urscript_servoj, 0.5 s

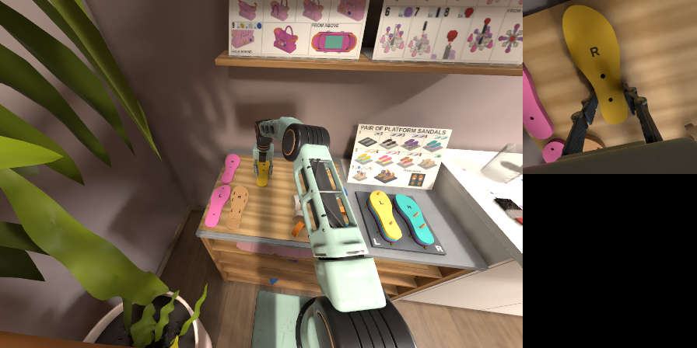R joints -12 68 15 52 -16 60 26, 664 212 32, 1 0 -100, 0 -100 0, 55. Torso joints 377. Base. Camera 0 144 714, 69 8 -72, 12 -99 0
servoj([-0.2087, 1.1925, 0.2621, 0.9148, -0.2782, 1.0559, 0.4488])
rq_move(154)
set_torso([0.377])
set_base([0.000, 0.000, 0.0000])

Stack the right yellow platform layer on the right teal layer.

servoj([-0.1198, 1.0367, 0.2655, 1.1251, -0.2676, 1.0040, 0.4051])
rq_move(171)
